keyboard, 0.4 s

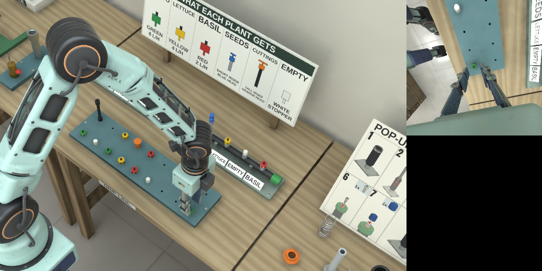R 38 1223 663, 0 100 -1, 61 1 79, 33. Base. Camera 1290, 5 81 58, 100 -6 0

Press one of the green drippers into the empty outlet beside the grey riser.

> a1 f7
